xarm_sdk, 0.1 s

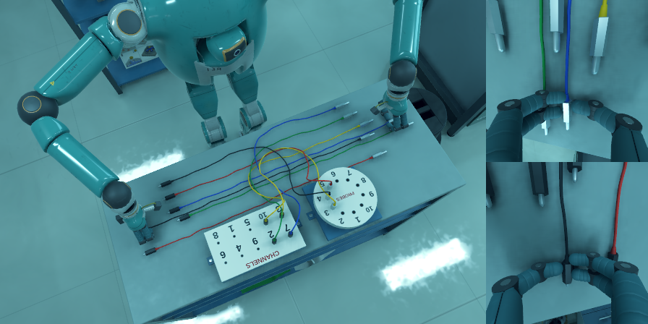R 511 -427 2, 19 -4 -98, 98 2 19, 9, tips 0 -14 129, 12 11 131, -12 13 131. L 484 433 2, 18 6 -98, -98 0 -18, 9, tips 0 14 129, 12 -9 131, -12 -14 131. Base. Camera 863 -158 1121, -37 8 -93, 37 93 -7
right.set_servo_cartesian([510.8, -426.9, 1.6, 168.8, 2.3, 90.5])
right.set_gripper_position(60)
right.move_thumb(0.0, -14.1, 128.8)
right.move_index(11.5, 10.7, 130.6)
right.move_middle(-11.5, 12.9, 130.5)
left.set_servo_cartesian([483.9, 433.5, 1.7, -169.6, 3.3, -89.2])
left.set_gripper_position(59)
left.move_thumb(0.0, 14.4, 129.1)
left.move_index(11.5, -9.4, 130.6)
left.move_middle(-11.5, -13.6, 130.8)
base.move(0.0, 0.0, 0.0)

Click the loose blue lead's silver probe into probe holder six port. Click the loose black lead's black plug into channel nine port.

right.set_servo_cartesian([510.7, -426.9, 1.9, 168.8, 2.3, 90.4])
right.set_gripper_position(32)
right.move_thumb(0.0, -11.3, 127.5)
right.move_index(11.5, 10.5, 129.4)
right.move_middle(-11.5, 9.9, 129.4)
left.set_servo_cartesian([483.8, 433.5, 0.7, -169.6, 3.3, -89.2])
left.set_gripper_position(24)
left.move_thumb(0.0, 11.2, 128.2)
left.move_index(11.5, -9.3, 130.0)
left.move_middle(-11.5, -10.0, 130.1)
base.move(-0.2, 0.1, 0.0)
